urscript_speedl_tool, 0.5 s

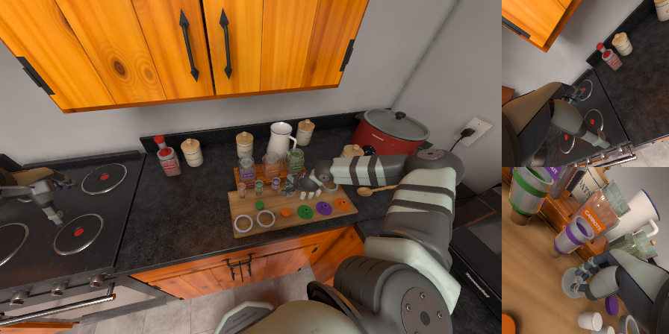R 173 638 460, 0 100 1, -14 -1 99, 13, tips 13 24 105, 20 48 106, 5 49 106, -9 34 55. L -389 318 198, 0 100 0, 43 0 -90, 81, tips 13 10 103, 18 -89 104, 3 -89 105, -11 -90 102. Base. Camera 668, 0 73 68, 100 0 0

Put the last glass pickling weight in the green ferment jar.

speedl(in_tool([-0.002, 0.001, -0.040, 0.00, 0.00, 0.01]), a=5) # right
rq_move(255) # right
set_thumb([0.003, 0.030, -0.010]) # right
set_index([-0.004, -0.019, -0.007]) # right
set_middle([0.000, -0.008, -0.007]) # right
set_ring([0.000, 0.000, -0.007]) # right
speedl(in_tool([0.000, -0.001, 0.000, 0.00, 0.00, 0.00]), a=5) # left
rq_move(0) # left
set_thumb([0.000, 0.000, 0.000]) # left
set_index([0.000, 0.000, 0.000]) # left
set_middle([0.000, 0.000, 0.000]) # left
set_ring([0.000, 0.000, 0.000]) # left
set_base([0.000, 0.000, 0.000])
